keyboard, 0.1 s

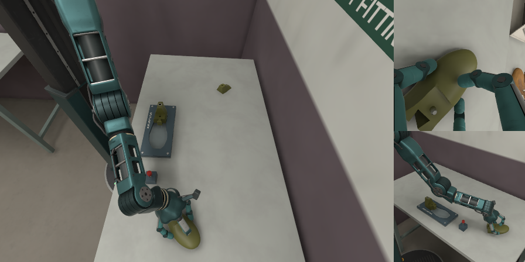R -9 686 78, 41 79 -45, -38 -31 -87, 52, tips 0 -46 152, 5 3 141, -44 25 152. Base. Camera 724, 4 82 57, 100 -4 0

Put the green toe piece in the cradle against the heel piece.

> r2 x15
